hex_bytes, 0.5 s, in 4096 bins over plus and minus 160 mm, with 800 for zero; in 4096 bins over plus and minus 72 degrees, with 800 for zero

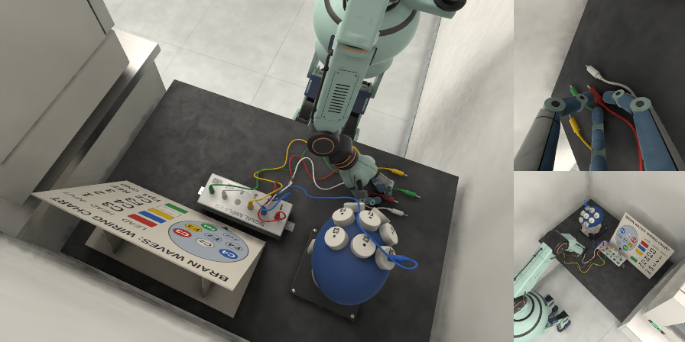R 324 823 315, 69 64 -33, -58 77 27, 18, tips 0 -18 147, 15 6 146, -15 6 146. Base. Camera 839, -1 91 42, 100 1 0

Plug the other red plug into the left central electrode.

800800800800800800FFF80080080072C78F7A98DE7977B2800800800
